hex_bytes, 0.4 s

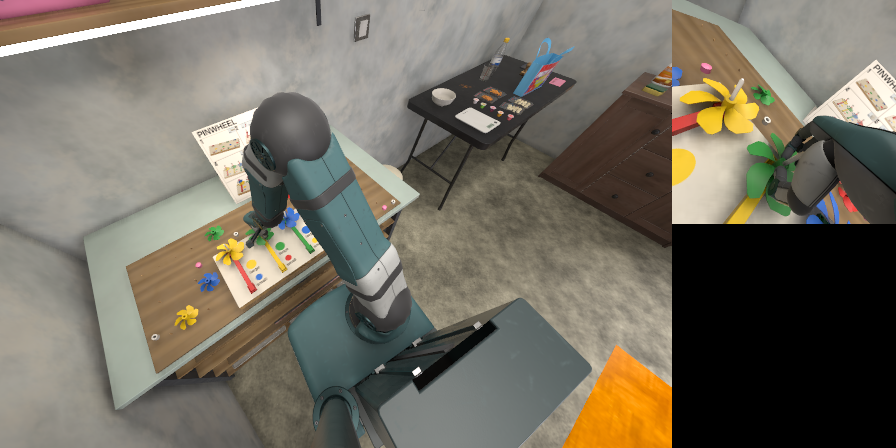R -276 699 419, 0 100 0, -76 0 66, 4, tips 18 33 107, 19 59 108, 6 44 66. Base. Camera 752, 0 84 55, 100 0 0

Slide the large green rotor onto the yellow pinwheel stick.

80280080D800800800F1B8017C780C7F884A81D8008007F4800800800
